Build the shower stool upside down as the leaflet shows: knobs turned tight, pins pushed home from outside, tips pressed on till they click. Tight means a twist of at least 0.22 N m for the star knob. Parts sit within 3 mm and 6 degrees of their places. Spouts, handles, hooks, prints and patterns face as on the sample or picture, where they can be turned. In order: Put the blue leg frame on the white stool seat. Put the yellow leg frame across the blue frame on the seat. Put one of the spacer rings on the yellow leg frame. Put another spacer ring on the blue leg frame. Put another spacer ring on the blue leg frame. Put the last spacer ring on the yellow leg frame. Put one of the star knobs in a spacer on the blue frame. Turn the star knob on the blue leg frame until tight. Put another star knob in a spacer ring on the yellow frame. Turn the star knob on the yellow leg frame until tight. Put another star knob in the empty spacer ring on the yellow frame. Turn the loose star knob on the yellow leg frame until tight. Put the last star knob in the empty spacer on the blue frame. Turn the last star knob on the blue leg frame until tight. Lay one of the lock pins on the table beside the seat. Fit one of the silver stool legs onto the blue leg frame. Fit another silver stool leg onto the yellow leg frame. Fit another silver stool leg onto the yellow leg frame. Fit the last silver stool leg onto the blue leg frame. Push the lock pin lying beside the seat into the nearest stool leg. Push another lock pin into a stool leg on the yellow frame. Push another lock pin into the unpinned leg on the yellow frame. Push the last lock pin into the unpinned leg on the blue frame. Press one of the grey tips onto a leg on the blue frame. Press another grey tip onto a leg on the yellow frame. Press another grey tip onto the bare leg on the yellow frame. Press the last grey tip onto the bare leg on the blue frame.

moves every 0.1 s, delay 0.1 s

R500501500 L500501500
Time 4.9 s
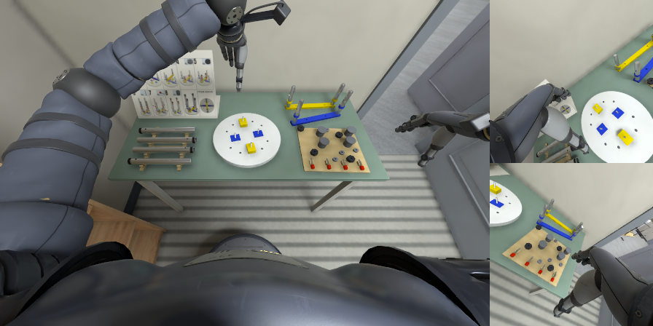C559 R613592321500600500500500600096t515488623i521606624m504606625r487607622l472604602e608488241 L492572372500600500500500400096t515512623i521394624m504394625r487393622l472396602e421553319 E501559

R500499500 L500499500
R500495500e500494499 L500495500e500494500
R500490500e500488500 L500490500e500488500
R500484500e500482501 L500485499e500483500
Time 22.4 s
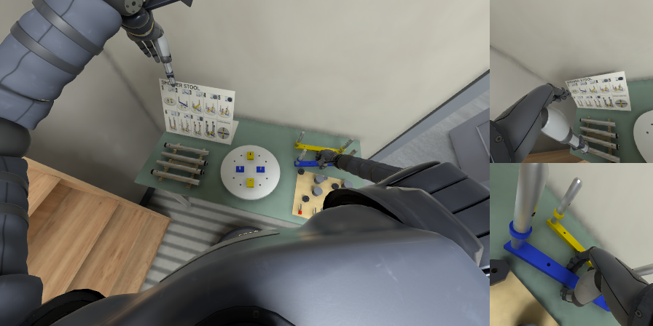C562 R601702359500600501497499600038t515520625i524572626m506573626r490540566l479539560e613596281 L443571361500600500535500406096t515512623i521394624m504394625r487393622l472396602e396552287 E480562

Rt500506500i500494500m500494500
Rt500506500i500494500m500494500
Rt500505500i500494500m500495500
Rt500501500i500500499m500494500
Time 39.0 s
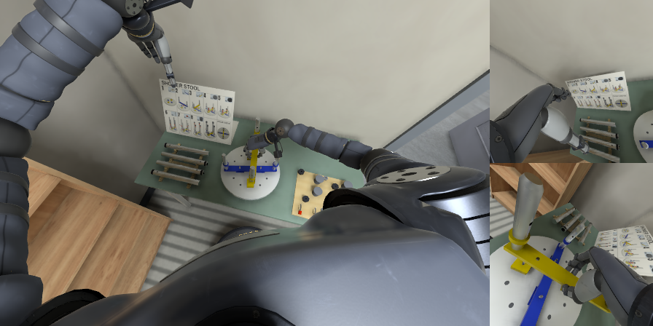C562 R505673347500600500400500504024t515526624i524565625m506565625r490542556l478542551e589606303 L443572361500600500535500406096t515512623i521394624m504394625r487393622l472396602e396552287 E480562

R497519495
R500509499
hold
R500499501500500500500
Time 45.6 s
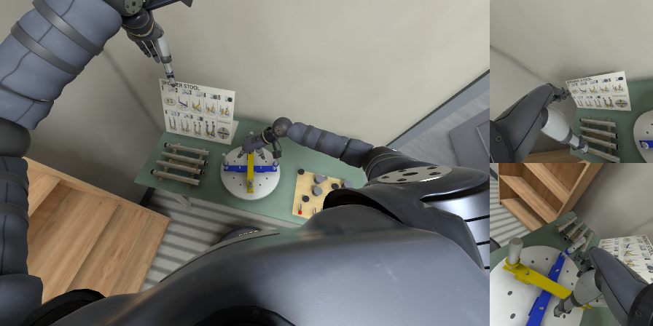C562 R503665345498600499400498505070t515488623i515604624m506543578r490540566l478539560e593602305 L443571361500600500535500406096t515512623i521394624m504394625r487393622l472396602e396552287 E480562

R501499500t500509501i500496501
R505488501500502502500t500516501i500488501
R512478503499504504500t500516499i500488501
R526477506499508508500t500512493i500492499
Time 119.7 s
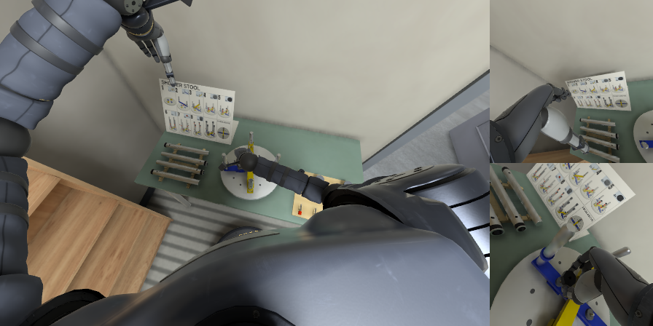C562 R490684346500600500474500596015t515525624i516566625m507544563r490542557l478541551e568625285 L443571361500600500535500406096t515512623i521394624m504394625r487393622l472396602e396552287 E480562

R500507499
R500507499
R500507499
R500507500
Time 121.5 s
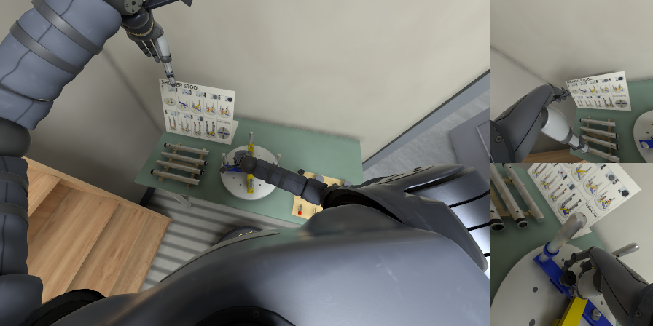C562 R490688346500600500474500596005t499532624i532560625m507544569r490541561l478540555e568626284 L443571361500600500535500406096t515512623i521394624m504394625r487393622l472396602e396552287 E480562

R500501500t515510499i491486495
Rr500500501
Rt515511498i492486494m500500501
R500501500500501500500t515512497i492485494
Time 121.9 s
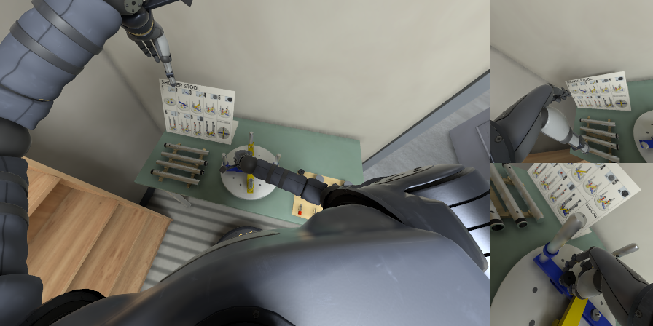C562 R490688346500600500473500596008t503530625i529561626m507544569r490541562l479540556e568626284 L443571361500600500535500406096t515512623i521394624m504394625r487393622l472396602e396552287 E480562

Rt515514495i491485493
Rt515516495
Rt514517494i493484493l500500501
Rt513519494
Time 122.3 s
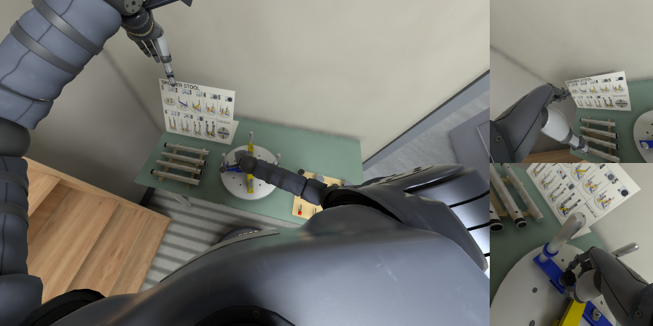C562 R490688346500600500474500597014t510525625i520564626m507544570r490541563l479540556e567626284 L443571361500600500535500406096t515512623i521394624m504394625r487393622l472396602e396552287 E480562

hold
Rt504500499i497501500
Rt503497499i498504500
Rt501497500i498505500
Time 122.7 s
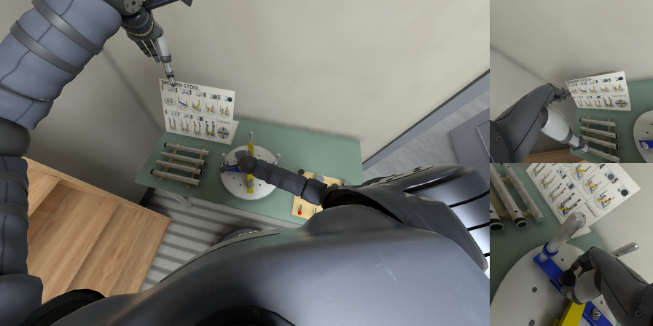C562 R490688346500600500474500597018t516522624i515567626m507544570r490541563l478540557e567626284 L443571361500600500535500406096t515512623i521394624m504394625r487393622l472396602e396552287 E480562

Rt496498500i503503500
R500501500t488501500i511500500
Rt483506500i517495500
Rt484509500i515492500
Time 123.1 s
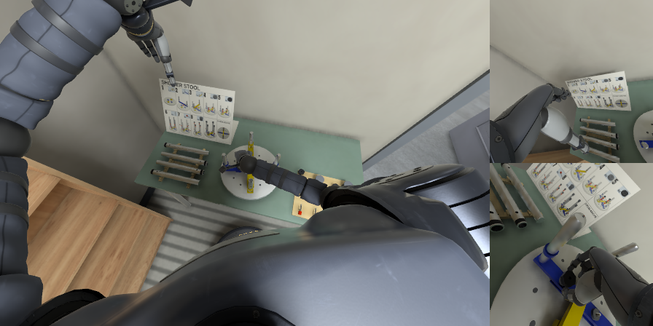C562 R490688346500600500474500597019t506522624i526568626m507544570r490541563l478540557e567626284 L443571361500600500535500406096t515512623i521394624m504394625r487393622l472396602e396552287 E480562

Rt493510500i507491499
Rt504513499i497487497
Rt512517498i491483495
Rt516511499i491486495
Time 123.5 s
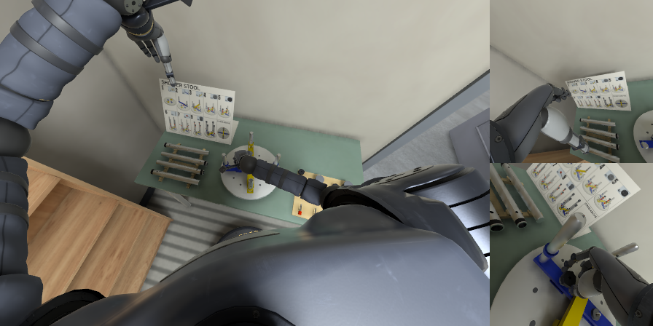C562 R490688346500600500474500597005t499531624i532559625m507544570r490541563l478540557e567626284 L443571361500600500535500406096t515512623i521394624m504394625r487393622l472396602e396552287 E480562

hold
Rt515511498i491487494
Rt515513497i491486494
Rt516514496i491486494
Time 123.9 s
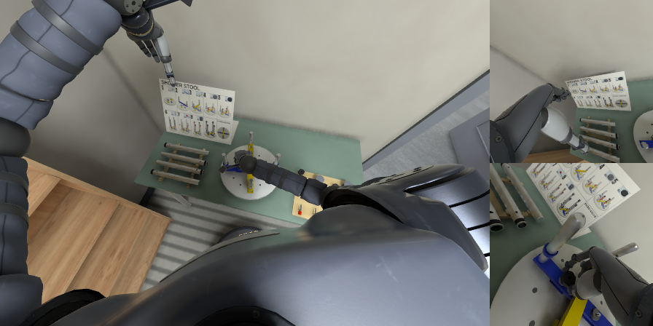C562 R490688346500600500474500597008t503529625i529560625m507544570r490541563l478540557e567626284 L443571361500600500535500406096t515512623i521394624m504394625r487393622l472396602e396552287 E480562

Rt516515495i492485493
Rt515517494i492484493
Rt514519494
Rt512520494i496482494
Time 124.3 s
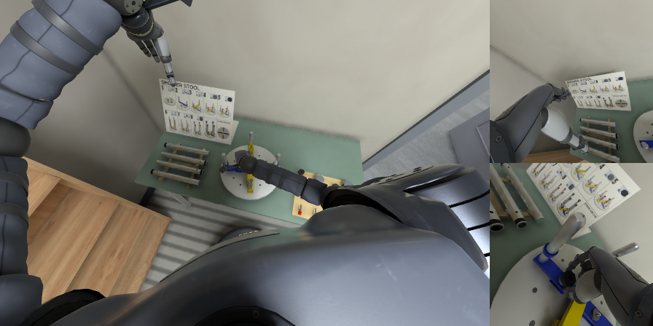C562 R490688346500600500474500597016t512523625i518565625m507544570r490541563l478540557e567626284 L443571361500600500535500406096t515512623i521394624m504394625r487393622l472396602e396552287 E480562

Rt506502499i497501500
Rt503500499i498503500
Rt502497499i499505500
R499501500t499498500i501504500
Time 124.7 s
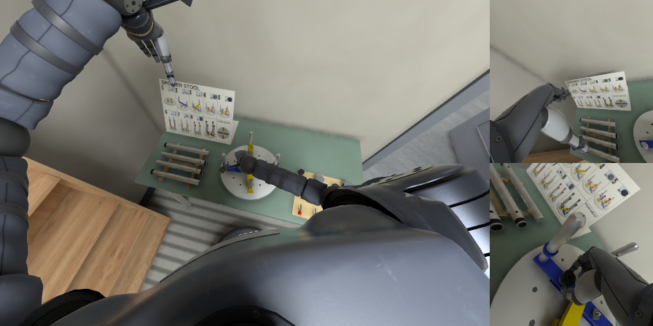C562 R490688346500600500474500597020t516521624i515568625m507544570r490541563l478540557e567626284 L443571361500600500535500406096t515512623i521394624m504394625r487393622l472396602e396552287 E480562

Rt492500500i508501500
Rt484504500i515496500
Rt482508500i517492500
Rt488510500i510491500
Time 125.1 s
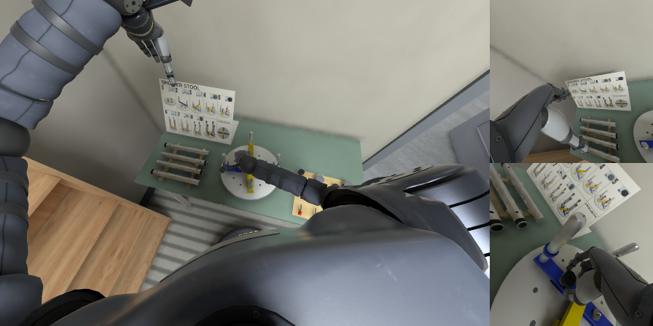C562 R490688346500600500474500597017t502524624i529566626m507544570r490541563l478540557e567626284 L443571361500600500535500406096t515512623i521394624m504394625r487393622l472396602e396552287 E480562

Rt500512500i501489499
Rt510516499i492485496
Rt514517498i490482494
Rt516511499i491485495
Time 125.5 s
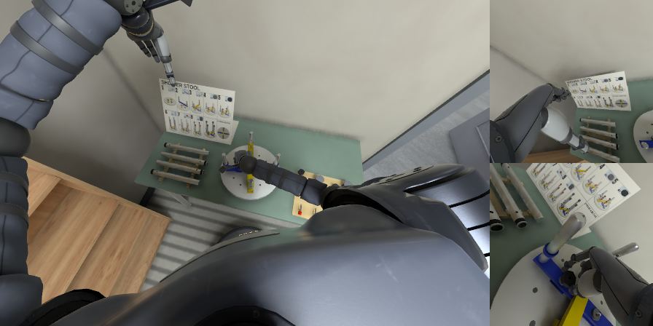C562 R490688346500600500474500597005t499532624i531560626m507544570r490541563l478540557e567626284 L443571361500600500535500406096t515512623i521394624m504394625r487393622l472396602e396552287 E480562

Rt516511498i491486494
Rt516511497
Rt516513496i491485493
Ri491484493
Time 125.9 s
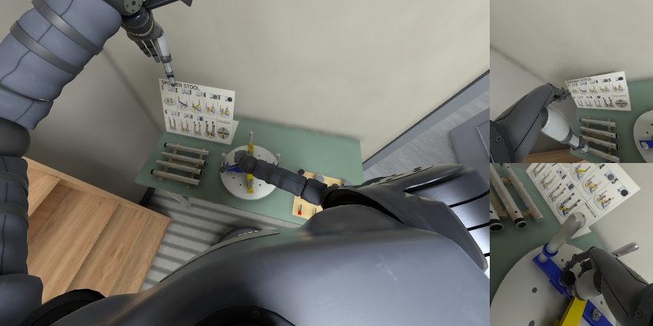C562 R491688346500600500474500597010t504528624i528562626m507544570r490541563l478540557e567626284 L443571361500600500535500406096t515512623i521394624m504394625r487393622l472396602e396552287 E480562

Rt515516495
Rt514518494i493483493
Rt513519494
hold
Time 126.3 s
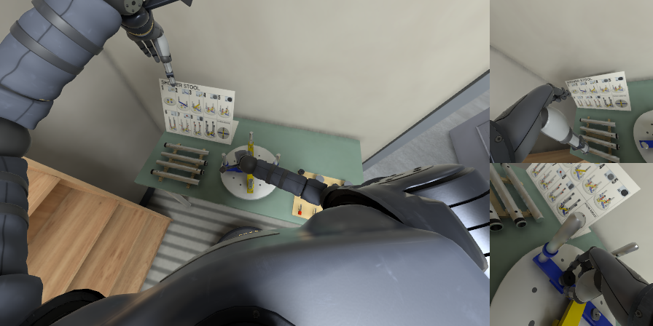C562 R491688346500600500474500597015t512525624i518565626m507544570r490541563l478540557e567626284 L443571361500600500535500406096t515512623i521394624m504394625r487393622l472396602e396552287 E480562

Rt504499500i498501500
Rt503496499i499505500
Rt501496500
Rt495498500i505503500
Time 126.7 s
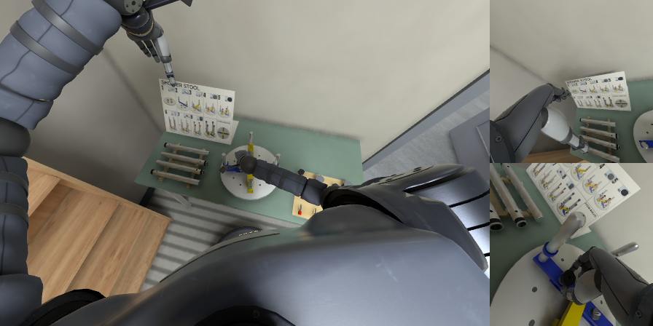C562 R490688346500600500474500597020t516522624i515568626m507544570r490541563l478540557e567626284 L443571361500600500535500406096t515512623i521394624m504394625r487393622l472396602e396552287 E480562

Rt487502500i513498500
Rt482507500i517494500
Rt485509500i514492500
Rt495511500i504490499
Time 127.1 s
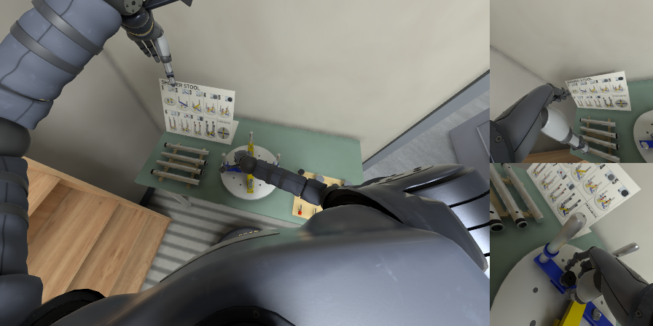C562 R490688346500600500474500597016t501524625i530566626m507544570r490541563l478540557e567626284 L443571361500600500535500406096t515512623i521394624m504394625r487393622l472396602e396552287 E480562

Rt506514499i495486497
Rt513517498i490483495
Rt516511499i491485495
hold
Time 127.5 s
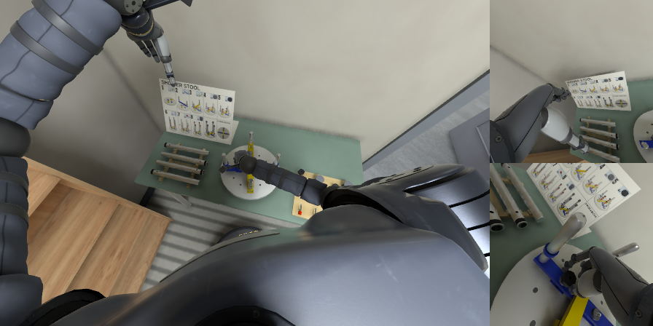C562 R490688346500600500474500597006t500531625i531560626m507544570r490541563l478540557e567626284 L443571361500600500535500406096t515512623i521394624m504394625r487393622l472396602e396552287 E480562

Rt515511498i491485494
Rt514513496i491485493
Rt515514495i491485493
Rt514516495i492484493
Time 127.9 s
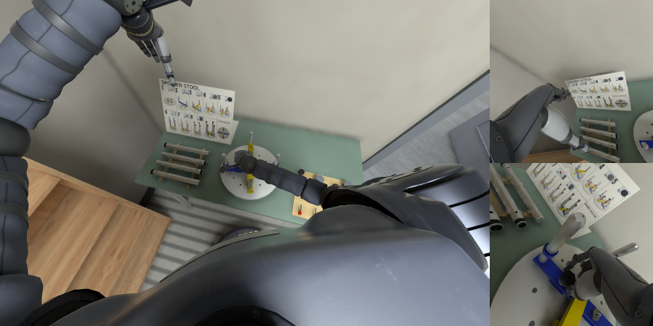C562 R491688346500600500474500597012t506527625i526563626m507544570r490541563l478540557e567626284 L443571361500600500535500406096t515512623i521394624m504394625r487393622l472396602e396552287 E480562

Rt514518494i493483493
Rt512519494
Rt510520494i498482494
Rt503500499i497501500
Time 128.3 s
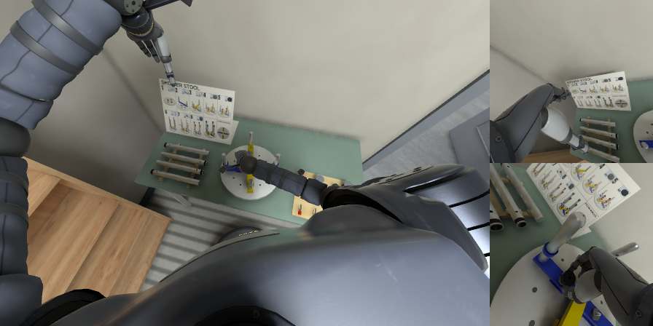C562 R490688346500600500474500597015t515524625i517565626m507544570r490541563l478540557e567626284 L443571361500600500535500406096t515512623i521394624m504394625r487393622l472396602e396552287 E480562

Rt502498499i498504500
Rt501496499i499505500
Rt498497500i503503500
Rt490500500i510500500
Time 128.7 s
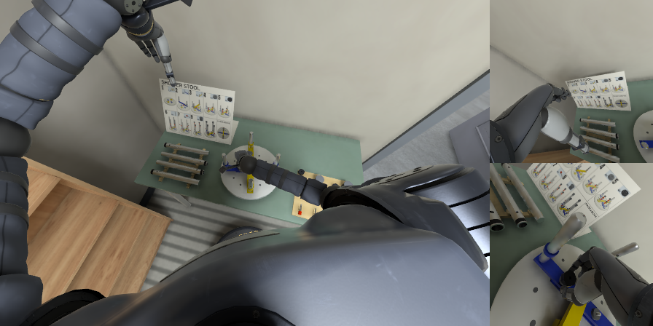C562 R490688346500600500474500597021t517521624i515570626m507544570r490541563l478540557e567626284 L443571361500600500535500406096t515512623i521394624m504394625r487393622l472396602e396552287 E480562

Rt483505500i516495500
Rt482509500i515492500
Rt490510500i508491499
Rt502513500i499488498
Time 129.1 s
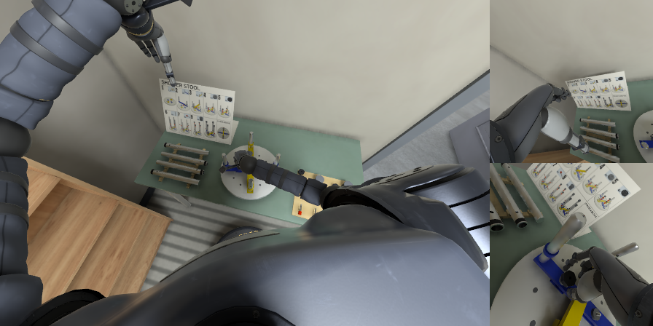C562 R490688346500600500474500597011t497528624i533562626m507544570r490541563l478540557e567626284 L443571361500600500535500406096t515512623i521394624m504394625r487393622l472396602e396552287 E480562

Rt511516498i492484495
Rt514516497i490483494
Rt515510499i491486495
Rt515510499i491487495
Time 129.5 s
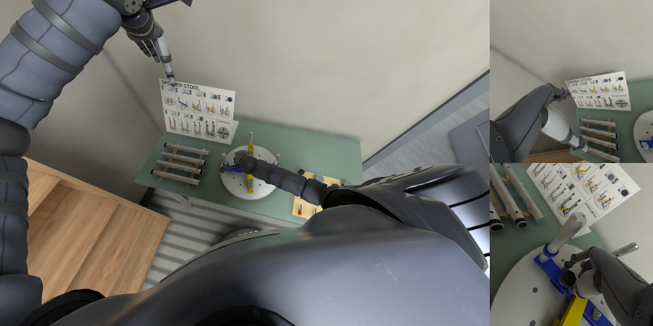C562 R490688346500600500474500597005t501532624i531559625m507544570r490541563l478540557e567626284 L443571361500600500535500406096t515512623i521394624m504394625r487393622l472396602e396552287 E480562

Rt516511498i491486494
Rt515513496i491486493
Rt516515495i492485493
Ri493484493
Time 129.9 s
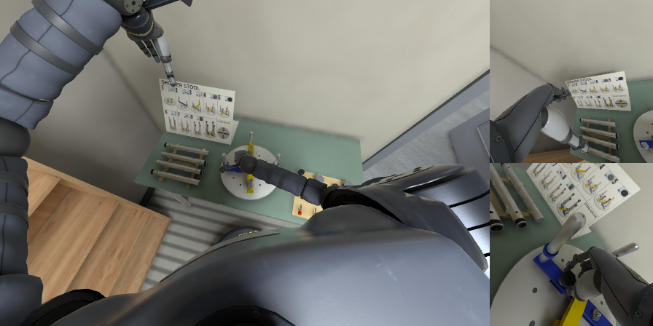C562 R490688346500600500474500597012t507526625i524563626m507544570r490541563l478540557e567626284 L443571361500600500535500406096t515512623i521394624m504394625r487393622l472396602e396552287 E480562

Rt514518494i494483494
Rt512520494
Rt511521494
Rt503499499i498502500
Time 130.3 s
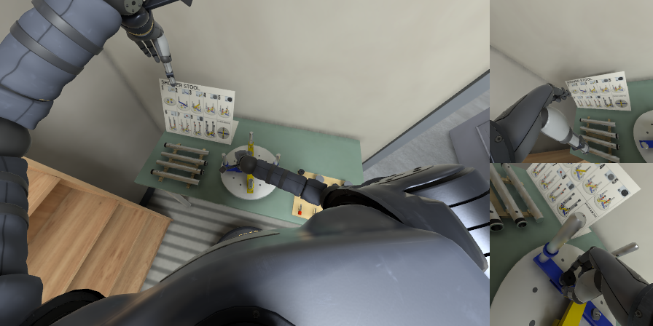C562 R490688346500600500474500597016t516524625i516565626m507544570r490541563l478540557e567626284 L443571361500600500535500406096t515512623i521394624m504394625r487393622l472396602e396552287 E480562

Rt502497499i499505500
R499501500t499497499i500505500
Rt493499500i507503500
Rt485503500i513498500
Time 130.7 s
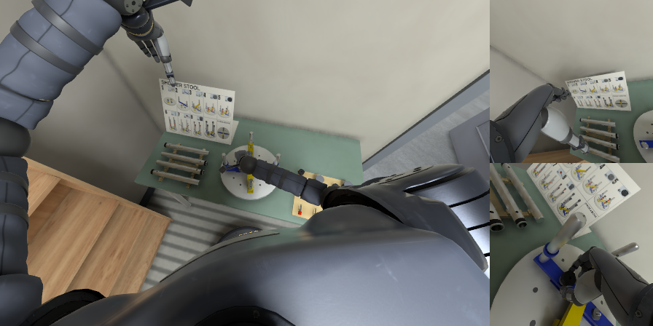C562 R490688346500600500474500597021t515521624i517570626m507544570r490541563l478540557e567626284 L443571361500600500535500406096t515512623i521394624m504394625r487393622l472396602e396552287 E480562

Rt482507500i517493500
Rt487509500i512491500
Rt497511500i503489499
Rt508515499i494485496
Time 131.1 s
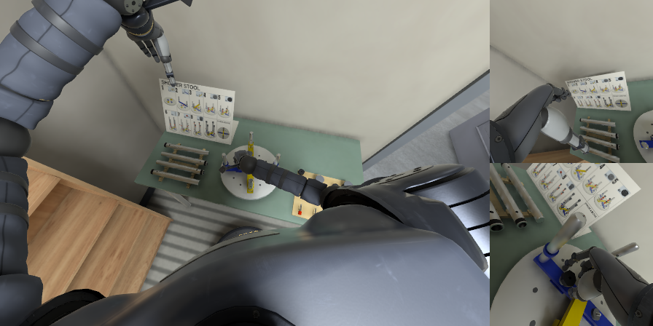C562 R490688346500600500474500597008t498529624i533561626m507544570r490541563l478540557e567626284 L443571361500600500535500406096t515512623i521394624m504394625r487393622l472396602e396552287 E480562

Rt513517498i490483494
Rt516511499i491486495
hold
Rt516511498i491486494
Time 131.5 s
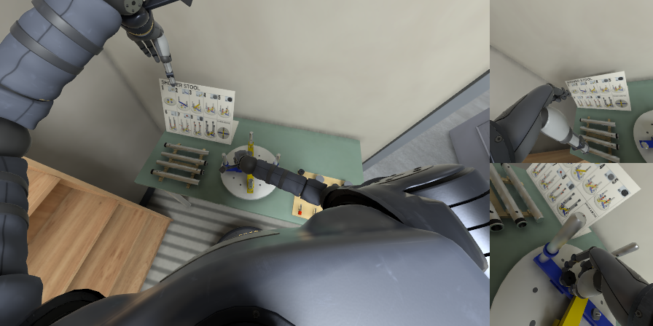C562 R490688346500600500474500597007t501530625i531560626m507544570r490541563l478540557e567626284 L443571361500600500535500406096t515512623i521394624m504394625r487393622l472396602e396552287 E480562

Rt516513496i491486493
Ri490485493
Rt516516495
Rt516518494i493483493
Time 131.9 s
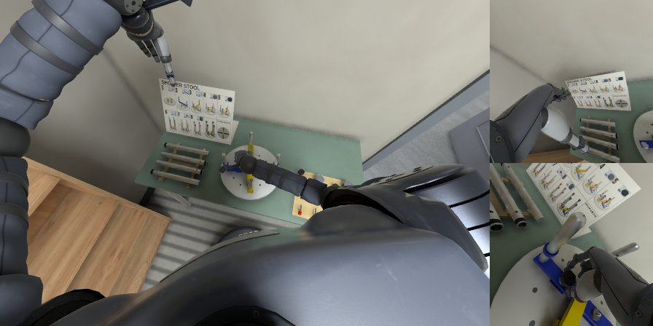C562 R490688346500600500474500597014t507525625i523564626m507544570r490541563l478540557e567626284 L443571361500600500535500406096t515512623i521394624m504394625r487393622l472396602e396552287 E480562

Ri495482494
hold
Rt504500500i497501500
Rt502497500i499504500
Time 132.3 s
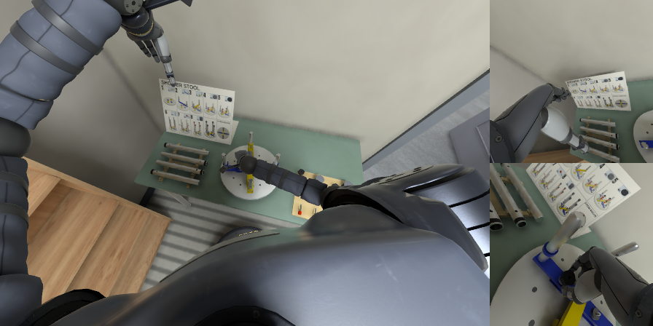C562 R491688346500600500474500597016t516524624i515566626m507544570r490541563l478540557e567626284 L443571361500600500535500406096t515512623i521394624m504394625r487393622l472396602e396552287 E480562

Rt501496499i499505499
Rt497498499i504503499
Rt488501500i511500500
Rt483506500i517495500
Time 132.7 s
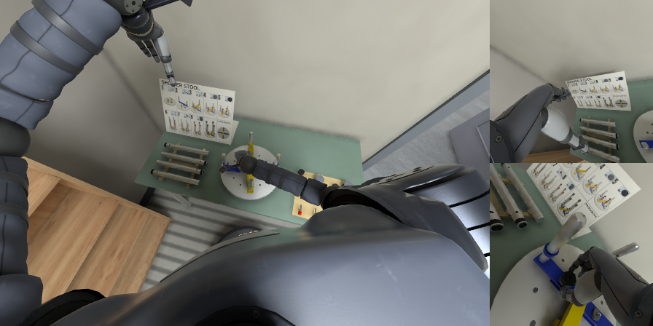C562 R490688346500600500474500597022t512520624i519570625m507544570r490541563l478540557e567626284 L443571361500600500535500406096t515512623i521394624m504394625r487393622l472396602e396552287 E480562

Rt484509500i515492500
Rt493511500i507490500
Rt504514500i497487498
Rt512517498i491483495
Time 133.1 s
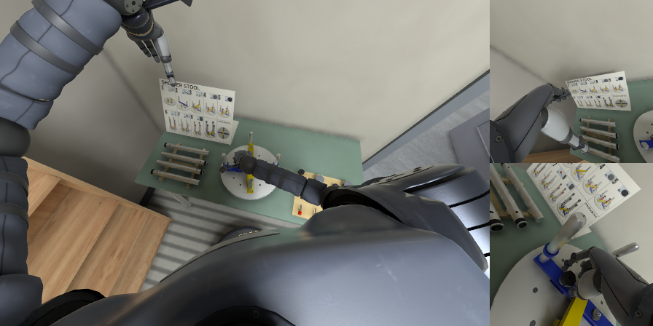C562 R490688346500600500474500597008t498530624i533561626m507544570r490541563l478540557e567626284 L443571361500600500535500406096t515512623i521394624m504394625r487393622l472396602e396552287 E480562

Rt516512499i490485495
hold
Rt515511498i490485494
Rt514513496i491485493
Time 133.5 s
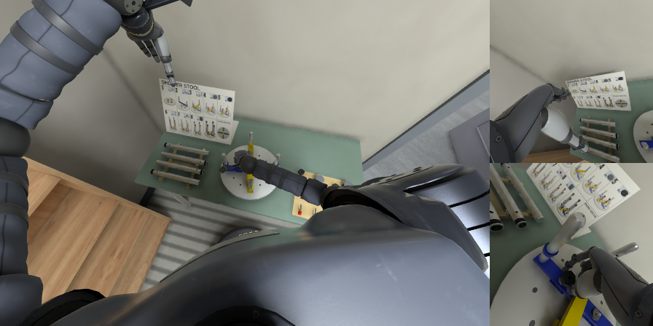C562 R490688346500600500474500597009t503529625i530562626m507544570r490541563l478540557e567626284 L443571361500600500535500406096t515512623i521394624m504394625r487393622l472396602e396552287 E480562

Rt514514496i491484493
Rt514516495
Rt514518494i494483493
Ri495482493
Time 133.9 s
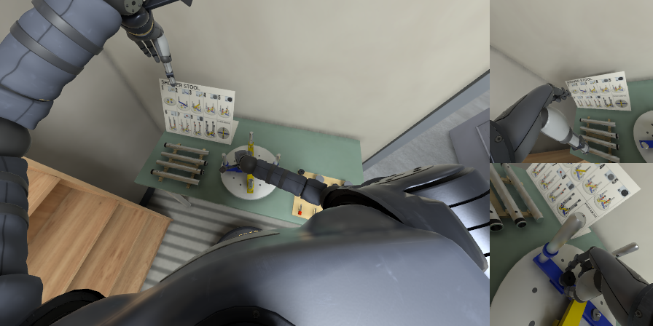C562 R491688346500600500474500597014t511525625i522564626m507544570r490541563l478540557e567626284 L443571361500600500535500406096t515512623i521394624m504394625r487393622l472396602e396552287 E480562

Rt511520493
Rt504501499i496500500
Rt501498499i498503500
Rt501496500i499505500
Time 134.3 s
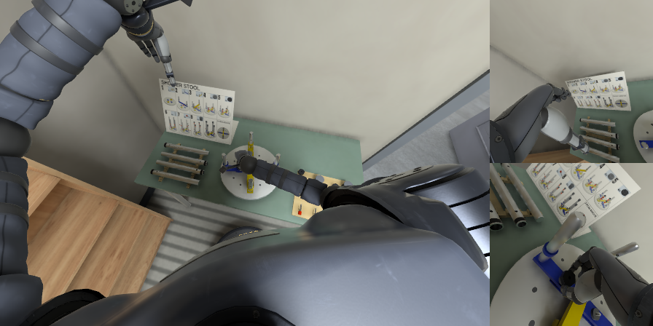C562 R490688346500600500474500597018t516523624i515567626m507544570r490541563l478540557e567626284 L443571361500600500535500406096t515512623i521394624m504394625r487393622l472396602e396552287 E480562

Rt498498500i501504500
R500501500t491499500i508501500
Rt484504500i515496500
Rt483508500i517492500
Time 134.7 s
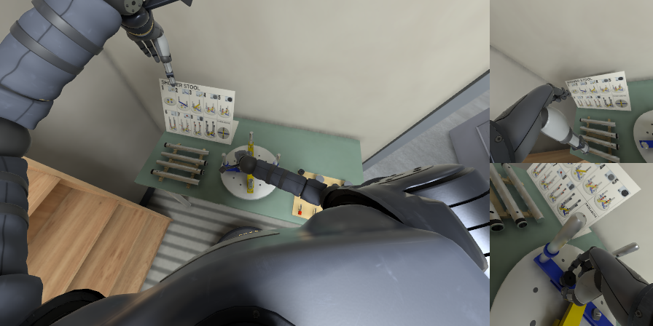C562 R490688346500600500474500597021t508521624i523569626m507544570r490541563l478540557e567626284 L443571361500600500535500406096t515512623i521394624m504394625r487393622l472396602e396552287 E480562

Rt489510500i510492500
Rt500512499i501489498
Rt510516499i493485496
Rt513516498i490483494
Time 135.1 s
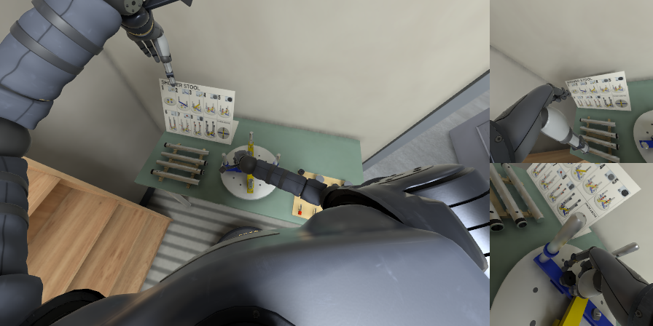C562 R490688346500600500474500597005t500532624i532559625m507544570r490541563l478540557e567626284 L443571361500600500535500406096t515512623i521394624m504394625r487393622l472396602e396552287 E480562

Rt515510499i491486495
hold
Rt515511498i491486494
Rt515513496i491486493
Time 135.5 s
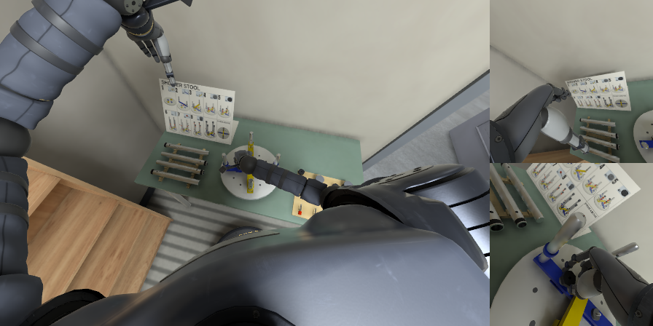C562 R490688346500600500474500597008t503530625i530560626m507544570r490541563l478540557e567626284 L443571361500600500535500406096t515512623i521394624m504394625r487393622l472396602e396552287 E480562

Rt516514495i491486493
Rt515516494i492485493
Rt514518494i493483493
Rt512519494i495482494
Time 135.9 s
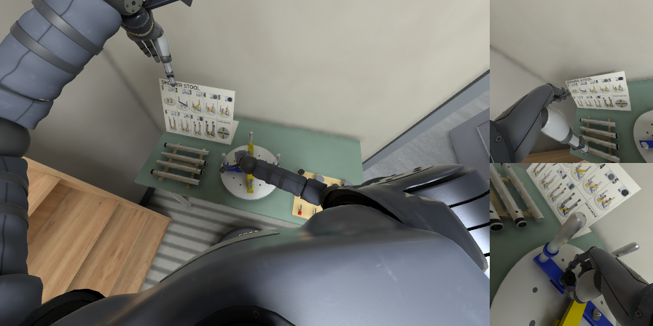C562 R490688346500600500474500597015t511525624i520565625m507544570r490541563l478540557e567626284 L443571361500600500535500406096t515512623i521394624m504394625r487393622l472396602e396552287 E480562

Rt510520494i498482494
Rt503500499i498502500
Rt501497499i499505500
Rt500496500i500505500
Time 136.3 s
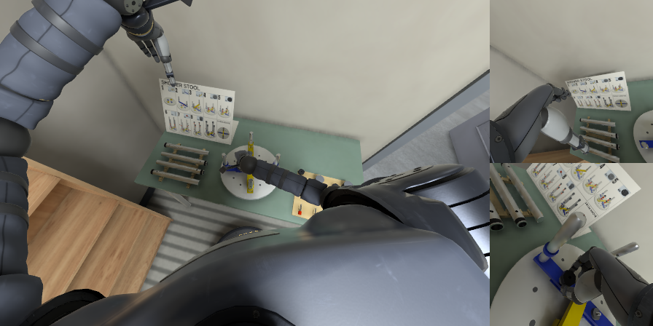C562 R490688346500600500474500597018t517522624i515567625m507544570r490541563l478540557e567626284 L443571361500600500535500406096t515512623i521394624m504394625r487393622l472396602e396552287 E480562

Rt494498500i505503500
Rt487502500i513498500
Rt482507500i517493500
Rt485509500i513492500
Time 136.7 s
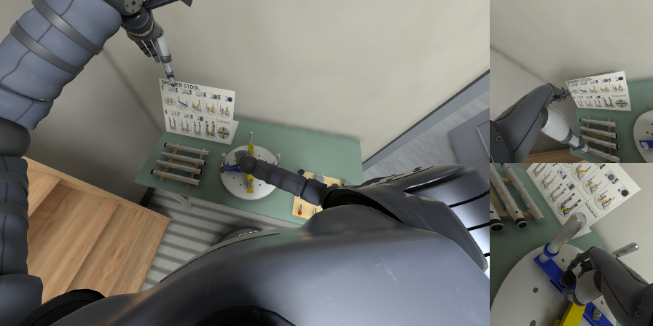C562 R490688346500600500474500597018t504523624i527567626m507544570r490541563l478540557e567626284 L443571361500600500535500406096t515512623i521394624m504394625r487393622l472396602e396552287 E480562

Rt495511500i504490499
Rt506514499i495487497
Rt514517498i491483495
Rt516511499i492486495
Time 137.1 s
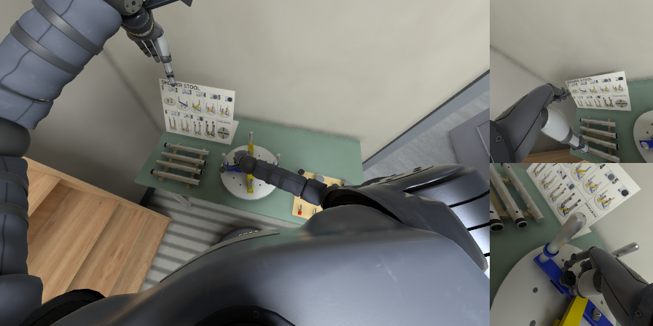C562 R490688346500600500474500597005t499532624i531559625m507544570r490541563l478540557e567626284 L443571361500600500535500406096t515512623i521394624m504394625r487393622l472396602e396552287 E480562

Ri492486495
Rt515511498i491486494
Rt515512497i490486494
Rt516514496i491485493
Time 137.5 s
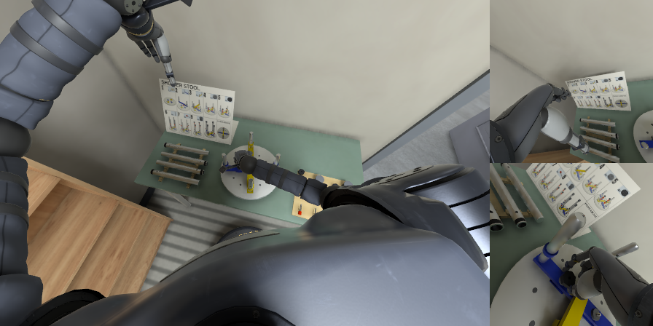C562 R490688346500600500474500597008t502529625i529561626m507544570r490541563l478540557e567626284 L443571361500600500535500406096t515512623i521394624m504394625r487393622l472396602e396552287 E480562

Rt516516495i492485493
Rt516518494i494484493
Ri495483494
Rt513520494i497482494
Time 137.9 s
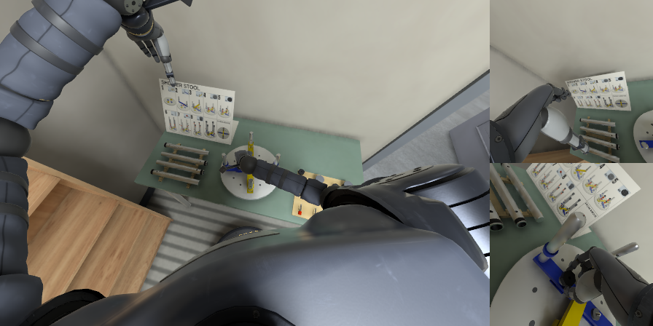C562 R491688346500600500474500597015t511525624i520565626m507544570r490541563l478540557e567626284 L443571361500600500535500406096t515512623i521394624m504394625r487393622l472396602e396552287 E480562

Rt505500500i496501500
Rt503498500i497503500
Rt502496500i499505500
Rt498498499i502503499
